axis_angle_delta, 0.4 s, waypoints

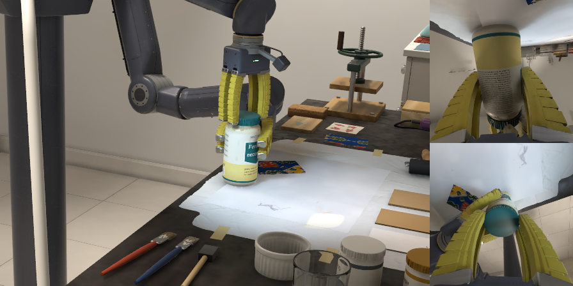R 640 145 146, 0 0 -100, -3 -100 0, 62. L 648 133 85, 50 -82 -26, 85 52 -1, 70. Camera 1652 -874 515, -70 65 -29, 67 74 5

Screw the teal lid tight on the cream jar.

right position: 0.2 -0.1 0.1; rotation: -0.02 0.00 -1.00 17.7; gripper: 4.6
left position: 0.0 0.1 0.0; rotation: 0.00 -0.85 0.53 1.0; gripper: 5.3
